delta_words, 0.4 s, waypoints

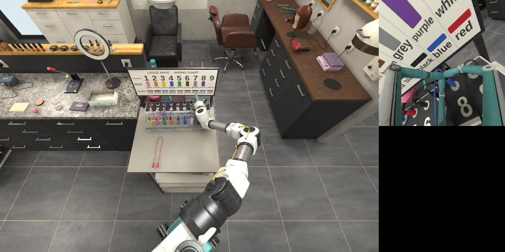R 62 1005 910, -7 41 91, 32 87 -37, 0, tips 0 1 166, 8 5 167, -6 4 166. Base. Head -42 57. Camera 2044, 0 85 53, 100 0 0

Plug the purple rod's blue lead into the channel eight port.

R left 3 down 7 near 8 cw 1 tipleft 2 open 8t500513491i484489489m514492490 B500500500 E500500
